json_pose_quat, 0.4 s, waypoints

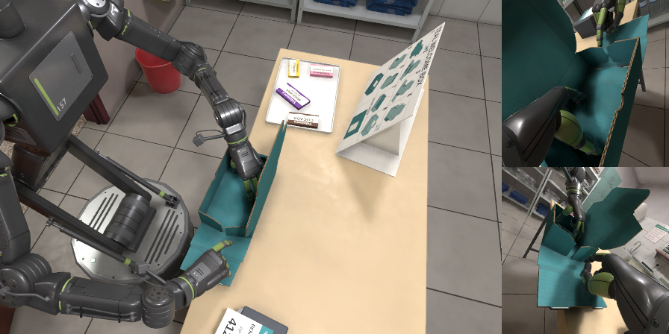R 535 -220 821, 17 34 -92, 40 83 39, 0, tips 33 78 95, 29 110 121, 5 41 64, -10 38 59, -22 38 55. L 523 38 816, 1 -1 -100, -73 68 -1, 93, tips 15 7 124, 24 -101 125, 6 -100 125, -10 -40 66, -22 -39 60. Base. Camera 706 -499 1759, -16 53 -83, 96 29 0
{"right": {"position": [0.535, -0.220, 0.821], "rotation": [0.047, 0.220, 0.955, 0.191], "gripper": 0.000, "thumb": [0.033, 0.078, 0.095], "index": [0.029, 0.110, 0.121], "middle": [0.005, 0.041, 0.064], "ring": [-0.010, 0.038, 0.059], "little": [-0.022, 0.038, 0.055]}, "left": {"position": [0.523, 0.038, 0.816], "rotation": [0.004, -0.401, 0.916, -0.006], "gripper": 0.093, "thumb": [0.015, 0.007, 0.124], "index": [0.024, -0.101, 0.125], "middle": [0.006, -0.100, 0.125], "ring": [-0.010, -0.040, 0.066], "little": [-0.022, -0.039, 0.060]}, "base": [0.000, 0.000, 0.000]}

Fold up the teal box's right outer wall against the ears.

{"right": {"position": [0.540, -0.150, 0.803], "rotation": [0.052, 0.222, 0.952, 0.202], "index": [0.028, 0.109, 0.121], "middle": [0.005, 0.040, 0.064], "ring": [-0.010, 0.037, 0.058], "little": [-0.021, 0.037, 0.055]}, "left": {"position": [0.520, 0.039, 0.804], "rotation": [-0.008, -0.401, 0.916, 0.011], "gripper": 0.095, "thumb": [0.015, 0.007, 0.125], "middle": [0.007, -0.107, 0.126], "little": [-0.021, -0.039, 0.059]}}
